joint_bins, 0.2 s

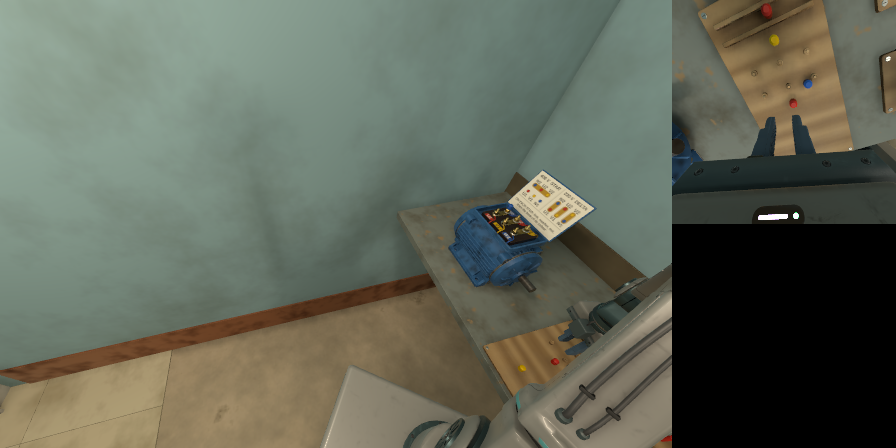R joints 28 33 -9 117 10 31 26, 424 -259 83, 0 0 -100, -94 -34 0, 21. Torso joints 546. Base. Camera -2 180 750, 64 26 -73, 38 -92 0

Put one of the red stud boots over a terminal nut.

134 139 131 130 129 116 120 48 128 128 128 128
